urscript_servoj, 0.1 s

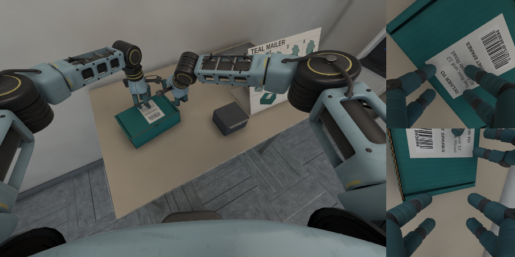R joints 91 12 -105 75 75 -49 37, 601 53 146, 43 30 -85, 70 49 52, 43, tips 19 -30 131, 19 29 130, -19 29 131, -19 -29 130. L joints 88 23 -102 57 95 -78 36, 599 178 109, 0 1 -100, -100 -3 0, 34, tips 18 25 131, 19 -26 132, -19 -28 131, -19 25 131. Torso joints 723. Base. Head -3 57. Camera 125 -4 610, 54 -3 -84, -6 -100 0
servoj([1.5811, 0.2024, -1.8271, 1.3131, 1.3142, -0.8571, 0.6512]) # right
rq_move(158) # right
set_thumb([0.019, -0.030, 0.131]) # right
set_index([0.019, 0.029, 0.130]) # right
set_middle([-0.019, 0.029, 0.131]) # right
set_ring([-0.019, -0.029, 0.130]) # right
servoj([1.5289, 0.4025, -1.7861, 0.9987, 1.6552, -1.3550, 0.6231]) # left
rq_move(178) # left
set_thumb([0.018, 0.025, 0.131]) # left
set_index([0.019, -0.026, 0.132]) # left
set_middle([-0.019, -0.028, 0.131]) # left
set_ring([-0.019, 0.025, 0.131]) # left
set_torso([0.723])
set_base([0.000, 0.000, 0.0000])
set_head([-0.0610, 0.9929])

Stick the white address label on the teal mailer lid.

servoj([1.5442, 0.1394, -1.7551, 0.9964, 1.5145, -0.9499, 0.2987]) # right
rq_move(142) # right
set_thumb([0.019, -0.033, 0.131]) # right
set_index([0.019, 0.033, 0.130]) # right
set_middle([-0.019, 0.033, 0.131]) # right
set_ring([-0.019, -0.033, 0.131]) # right
servoj([1.5270, 0.4091, -1.7788, 1.0182, 1.6386, -1.3600, 0.4383]) # left
rq_move(177) # left
set_thumb([0.018, 0.024, 0.131]) # left
set_index([0.019, -0.025, 0.132]) # left
set_middle([-0.019, -0.025, 0.131]) # left
set_base([0.000, 0.000, 0.0001])
